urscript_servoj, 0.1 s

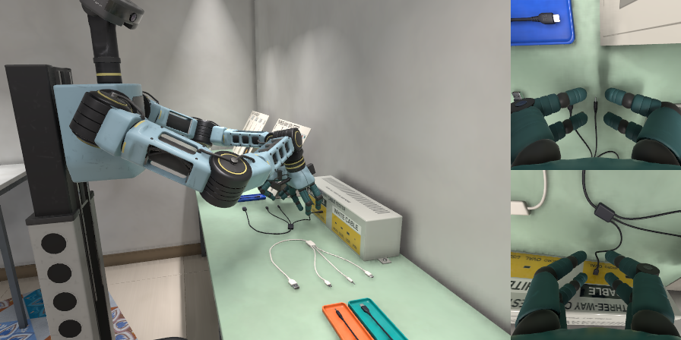R joints 59 18 -63 80 -135 84 130, 586 -60 67, 33 7 -94, -20 98 0, 24, tips 19 -20 131, 19 20 131, -19 21 131, -19 -21 131. L joints 61 26 -68 73 -117 90 41, 544 148 19, 0 0 -100, 100 -3 0, 20, tips 19 18 109, 19 -18 109, -19 -18 109, -19 18 109. Torso joints 662. Base. Camera 235 -965 430, 20 95 -25, 98 -21 -3
servoj([1.0245, 0.3197, -1.0914, 1.3989, -2.3540, 1.4688, 2.2672]) # right
rq_move(200) # right
set_thumb([0.019, -0.020, 0.131]) # right
set_index([0.019, 0.020, 0.131]) # right
set_middle([-0.019, 0.021, 0.131]) # right
set_ring([-0.019, -0.021, 0.131]) # right
servoj([1.0596, 0.4556, -1.1804, 1.2819, -2.0457, 1.5718, 0.7084]) # left
rq_move(210) # left
set_thumb([0.019, 0.018, 0.109]) # left
set_index([0.019, -0.018, 0.109]) # left
set_middle([-0.019, -0.018, 0.109]) # left
set_ring([-0.019, 0.018, 0.109]) # left
set_torso([0.662])
set_base([0.000, 0.000, 0.0000])

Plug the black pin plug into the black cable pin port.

servoj([1.0367, 0.3790, -1.0754, 1.4447, -2.2664, 1.4539, 2.0703]) # right
servoj([1.0340, 0.4399, -1.1969, 1.2404, -2.0637, 1.5249, 0.6932]) # left
set_middle([-0.019, -0.018, 0.110]) # left
set_ring([-0.019, 0.018, 0.110]) # left
